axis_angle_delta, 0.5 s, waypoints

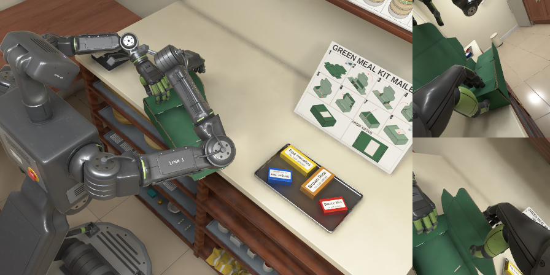R 502 -63 1102, 17 5 -98, 95 25 18, 60, tips 15 9 124, 21 84 125, 4 84 125, -12 85 122, -27 83 111. L 481 83 911, -4 -32 -95, 7 95 -32, 33, tips 16 -27 123, 21 -71 125, 4 -79 125, -13 -89 121, -27 -73 109. Base. Camera -288 -831 2084, 50 42 -76, 68 -73 5

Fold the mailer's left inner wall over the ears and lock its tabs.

right position: 0.0 0.1 0.0; gripper: 6.0; thumb: 0.0 0.0 0.0; index: 0.0 0.0 0.0; middle: 0.0 0.0 0.0; ring: 0.0 0.0 0.0; little: 0.0 0.4 -0.1
left position: 0.5 -0.6 -0.9; rotation: 0.94 -0.15 -0.30 9.2; gripper: 3.0; thumb: 0.0 -0.1 0.0; index: 0.0 0.4 -0.1; middle: 0.0 0.1 0.0; ring: 0.0 0.2 0.0; little: 0.0 0.1 0.0
base: 0.0 0.0 0.0
